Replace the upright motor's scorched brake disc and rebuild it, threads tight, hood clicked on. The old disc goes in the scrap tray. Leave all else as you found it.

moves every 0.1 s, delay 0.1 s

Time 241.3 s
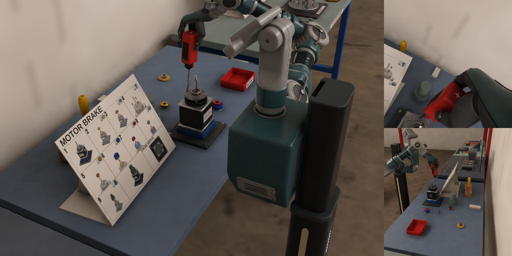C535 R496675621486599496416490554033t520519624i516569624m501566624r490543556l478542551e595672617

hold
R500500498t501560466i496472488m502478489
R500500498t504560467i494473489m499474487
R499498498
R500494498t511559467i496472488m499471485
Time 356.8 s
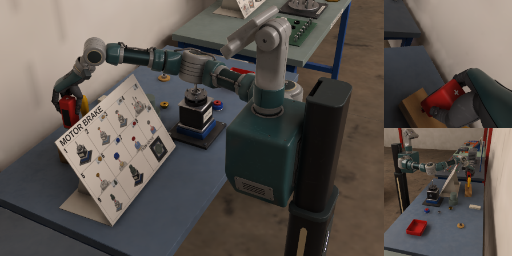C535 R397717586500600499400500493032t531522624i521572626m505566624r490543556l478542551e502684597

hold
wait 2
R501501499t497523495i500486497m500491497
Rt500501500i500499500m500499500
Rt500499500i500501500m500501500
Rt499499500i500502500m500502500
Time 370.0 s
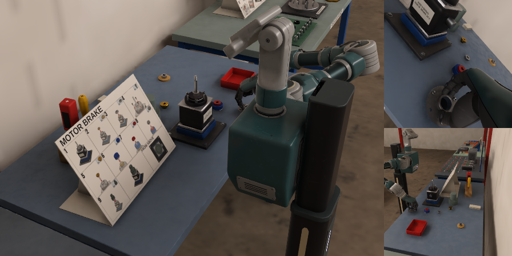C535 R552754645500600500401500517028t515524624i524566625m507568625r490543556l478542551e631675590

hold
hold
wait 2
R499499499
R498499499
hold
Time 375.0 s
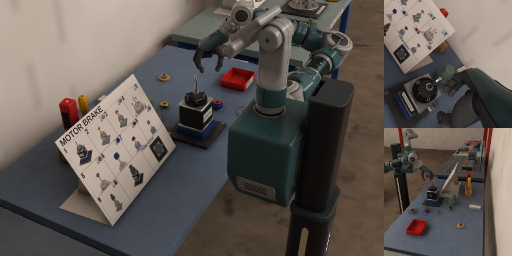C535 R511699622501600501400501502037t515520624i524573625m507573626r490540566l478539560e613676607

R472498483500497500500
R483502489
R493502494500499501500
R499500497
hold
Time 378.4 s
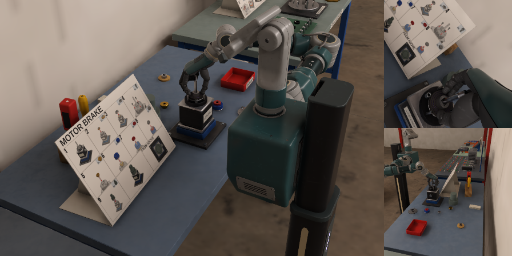C535 R501719617500600500400500497033t515522624i524571625m507571625r490540566l479539560e606678612

hold
Rt500504500i500496500m500496500
Rt500509500i500490500m500491500
Rt500502500i500498500m500499500
R500500498t501506498i499500499m500500499r500500498l500500499
Rt501510498i499497499m500497499r500500497l500500498
Rt501510498i499495499l500500497
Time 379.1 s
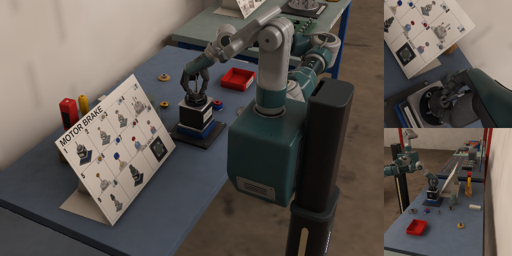C535 R501719617500600500400500498025t515527624i524566625m507567625r490540566l479539559e606678612

Rt500509498i500495499m499495499r500500497
Rt501509498i500495499m499497499r500500497l500500498
Rt501510498m500497499r500500497l500500498
Rt501511497i499494498l500501498
Rt501513496i499493498m500497499r500501498l500501498
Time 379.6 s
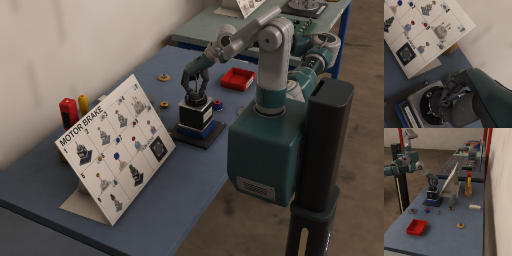C535 R501719617500600500400500498017t515530624i524564625m506562624r490540561l479539556e606678612

Rt501514496i499492498m500496499r500501498l500501498
Rt502515496l500501498
R499497499t502516495i498491497m500496498r499501498l500501498
R500488498t502518494i498490497m500495498
R500478498
R500473498r500501498l500500499
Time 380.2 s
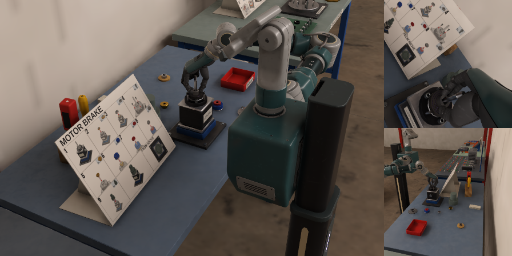C535 R501716617500600500400500498016t515531624i523563625m506561624r490542558l478541552e606678612

R500472498t502516495
R500471499t502511497i499492498m500498499
R500471498t502513497m500497499r500501499
R501472498t502515496i499490497m500496499
R503473500500501500500t503517495m500495498
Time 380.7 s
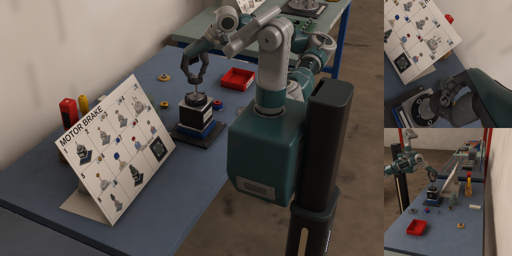C535 R501702617500600500400500498016t515531624i524564625m506561624r490543556l478541551e603679614

R508475504500502500500i498489497
R516483510500504500500
R527500520500507500500t503513496i498491497m499497499l500501500
R536515527500509500500t502511497
R539525529500510500500m500498499
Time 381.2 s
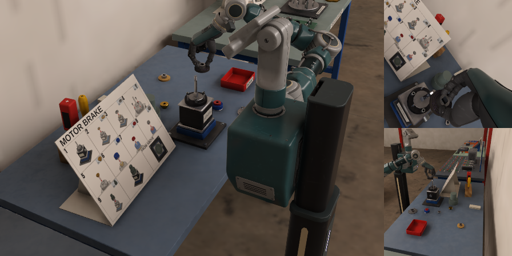C535 R509695623500600500400500505016t515532624i524564626m506561624r490543556l478542551e606678612

R538528529500510500500e536487471
R537528529500509500500e529491474
R538528530500509500500t502512496
R538528529500510500500t502511497
R538528529501510500500
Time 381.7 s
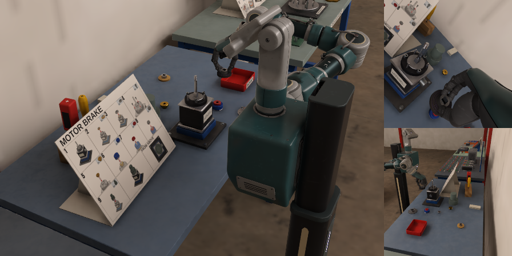C535 R530710640500600500403500523016t515532624i524564625m506561624r490543556l478542551e624671597

R537527529501510500500
R538528530500510499500
R538528529500510499500
R537528529500509500500t503513496
R537528529501509500500i498490497m500497499
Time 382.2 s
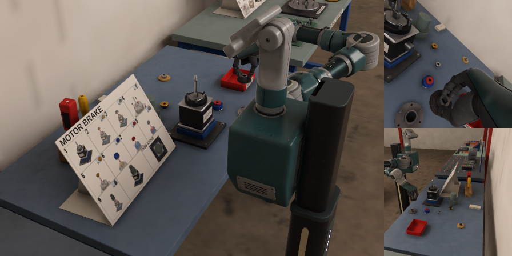C535 R550725655500600499408500540016t515531624i524564625m506561624r490543556l478542551e630669590

R537527529501510500500t502512496i498491497m500498499
R536526528500510500500
R532524525500508500500t502514496i498490497m500497499
R523519519501506499500t502512497m500498500
R515512512501504499500
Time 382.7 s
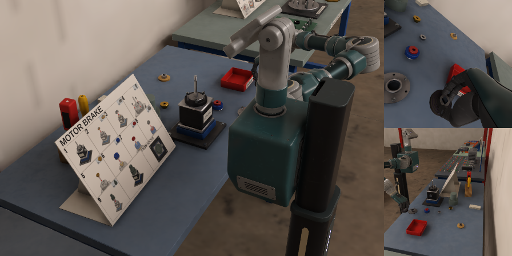C535 R569739670500600500416500554016t516532624i523564625m506561624r490543556l478542551e631672589

R507504505t502511497
R502500500500501500500i499491497
hold
R499499499
hold
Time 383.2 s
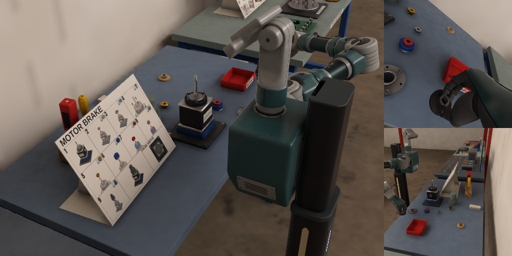C535 R572742672500600500417500556016t516532624i524564625m506561625r490543556l478542551e631673590

hold
R498499499
hold
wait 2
B500499501
B499494505
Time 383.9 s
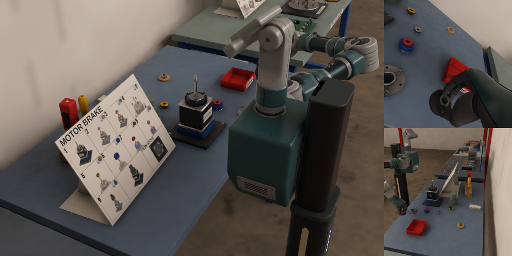C535 R572741672500600500417500556016t516532624i524564625m506561625r490543556l478542551e630673590

B498486511
B497477519
B497470525
B496463530
B496459534
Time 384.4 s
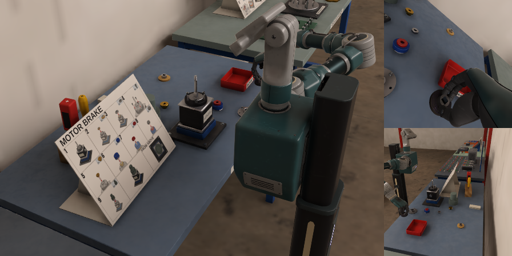C535 R568742680500600500415500552016t516532624i524564625m506561625r490543556l478542551e630673601

B496456536
B496456537
B495457536
B495461533
B496465529
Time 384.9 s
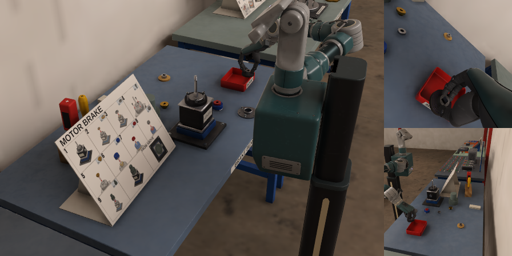C535 R556742699500600500409500541016t516532624i524564625m506561625r490543556l478542551e629673628

B497472524
B498479518
B499488510
hold
hold
